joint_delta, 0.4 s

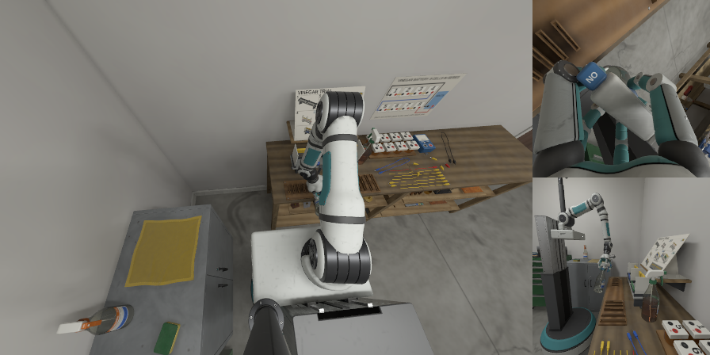R joints 7 56 115 -70 33 -124, 446 -177 155, -12 -50 -86, -99 -2 15, 46, tips 0 -49 146, 27 -8 147, 15 21 144, -10 14 145, -17 -6 145. Torso joints 963. Base. Head -5 58. Camera 12 180 1067, 52 -5 -85, -9 -100 0

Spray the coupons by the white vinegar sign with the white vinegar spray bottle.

R497494524422489532488t500504499i481507490m501493498r504497498l506504497 B500500500
